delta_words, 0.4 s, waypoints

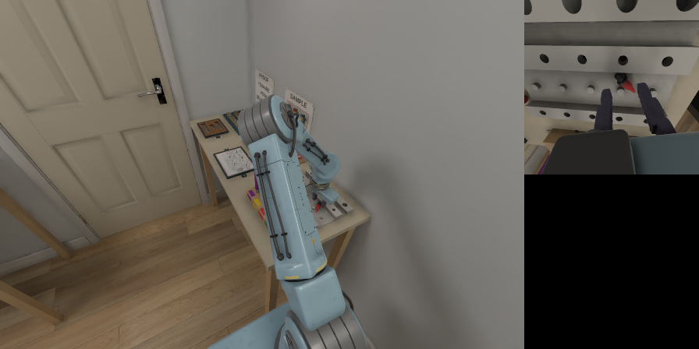R 209 639 582, 5 99 14, 63 7 -77, 33. Camera 663, 0 66 75, 100 0 0

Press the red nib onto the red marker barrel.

R down 25 near 5 tipaway 0
